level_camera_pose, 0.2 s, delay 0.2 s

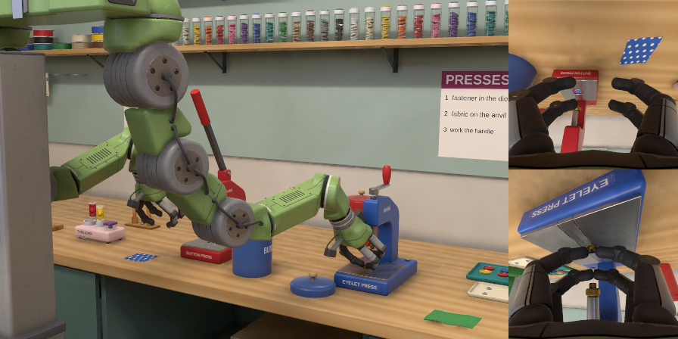R 289 454 1540, 50 77 39, -61 0 79, 8, tips 18 -13 131, 18 11 131, -18 7 130, -18 -7 130. L -240 390 1697, 26 88 39, -84 0 55, 46, tips 18 31 131, 18 -31 130, -18 -31 130, -18 31 130. Camera 511, 0 14 99, 100 0 0
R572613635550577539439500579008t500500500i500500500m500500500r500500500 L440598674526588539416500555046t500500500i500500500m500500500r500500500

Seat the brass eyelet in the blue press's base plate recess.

R576614638554574541439500579000t500504498i500495498m500497499r500503499 L440597674526588539416500555046
